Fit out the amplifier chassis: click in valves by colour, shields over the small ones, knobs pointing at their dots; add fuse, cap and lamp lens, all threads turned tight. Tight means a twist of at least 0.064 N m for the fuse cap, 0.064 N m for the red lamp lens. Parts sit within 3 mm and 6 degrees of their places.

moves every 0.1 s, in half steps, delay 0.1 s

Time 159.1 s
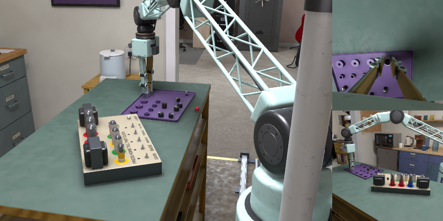C522 R478637670500600500547500588024e517518564

R499436491
R500420474498498499500
R497412454498496499500
R495420431498496499500
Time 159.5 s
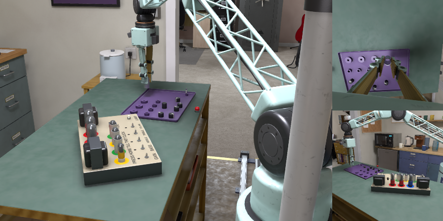C522 R478623668500600501546500589024e518510560

R496438414498496499500
R497456402
R495464396496496498500
R493472394
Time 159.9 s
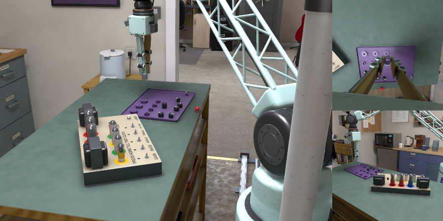C522 R476608650500600502543498590024e520488544

R494476392494496498500
R494480392
R494484392494496500500
R494488392
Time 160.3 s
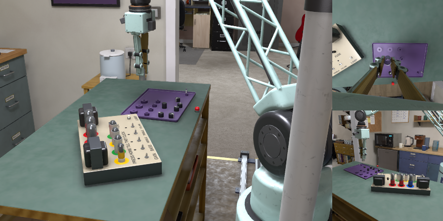C522 R475603626500600502541498591024e521470527

R494490392496496498500
R494492392496496498500
R493492389
R494492392494496500500
